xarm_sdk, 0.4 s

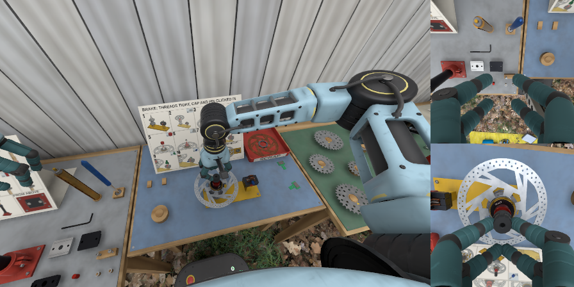R 389 -70 929, 0 0 -100, -10 100 0, 16, tips 19 -15 131, 19 17 131, -19 5 127, -19 -6 127. L 369 351 1098, 0 0 -100, 0 -100 0, 24, tips 19 20 131, 19 -20 131, -19 -20 131, -19 20 131. Base. Camera 130 -16 1381, 64 -14 -76, -21 -98 0
right.set_servo_cartesian([389.2, -69.9, 929.1, 179.9, -0.2, -174.3])
right.set_gripper_position(119)
right.move_thumb(18.6, -15.3, 130.7)
right.move_index(18.6, 16.5, 130.9)
right.move_middle(-18.6, 4.9, 127.0)
right.move_ring(-18.6, -6.0, 127.2)
left.set_servo_cartesian([369.2, 351.4, 1098.5, -179.9, 0.1, 0.0])
left.set_gripper_position(179)
left.move_thumb(18.6, 20.0, 131.3)
left.move_index(18.6, -19.7, 131.3)
left.move_middle(-18.6, -19.7, 131.3)
left.move_ring(-18.6, 19.7, 131.3)
base.move(0.0, 0.0, 0.0)

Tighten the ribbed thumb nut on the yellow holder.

right.set_servo_cartesian([389.1, -69.0, 929.7, 179.9, -0.1, -174.2])
right.set_gripper_position(193)
right.move_thumb(18.7, -22.0, 130.6)
right.move_index(18.6, 22.7, 130.6)
right.move_middle(-18.6, 13.3, 127.9)
right.move_ring(-18.6, -13.8, 128.1)
left.set_servo_cartesian([369.1, 351.9, 1098.3, -180.0, 0.1, 0.0])
left.set_gripper_position(181)
left.move_thumb(18.6, 20.1, 130.8)
left.move_index(18.6, -20.1, 131.5)
left.move_middle(-18.6, -20.1, 131.5)
left.move_ring(-18.6, 20.1, 131.5)
base.move(0.1, 0.0, 0.0)
